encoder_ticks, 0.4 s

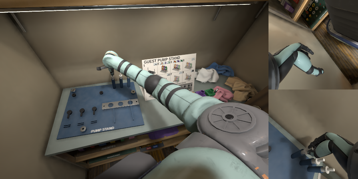R joints 60 24 -31 50 43 -82 71, 674 -229 981, -1 0 -100, 93 -36 0, 1, tips 13 31 104, 20 46 106, 5 44 105. L joints -38 8 -4 86 10 -45 1, 25 326 611, -48 23 -85, -86 5 50, 39, tips 13 -4 104, 12 -75 105, 6 -36 62. Torso joints 352. Base. Head -31 46. Camera 77 -42 1482, 57 -36 -74, -52 -85 2
2726,2316,1695,2620,2537,1118,2851,1,13,31,104,20,46,106,5,44,105,1615,2136,2007,3024,2160,1539,2060,39,13,-4,104,12,-75,105,6,-36,62,352,0,0,2048,1691,2572

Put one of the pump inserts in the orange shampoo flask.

2730,2321,1702,2635,2545,1097,2855,0,14,40,102,19,40,104,5,41,103,1615,2136,2007,3024,2160,1539,2060,39,13,-4,104,12,-75,105,6,-36,62,352,0,0,2048,1691,2572
